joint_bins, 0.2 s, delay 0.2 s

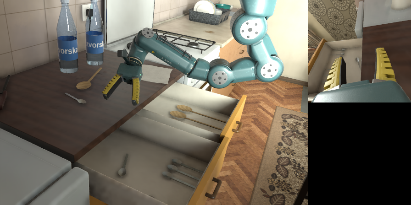R joints 72 -37 95 57 57 -99 115, 271 -310 926, 82 17 -55, 21 -98 0, 80. Torso joints 227. Base. Camera 958 138 1359, -80 -37 -47, -46 88 9

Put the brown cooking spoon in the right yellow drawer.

143 174 109 102 132 115 122 220 128 128 128 128
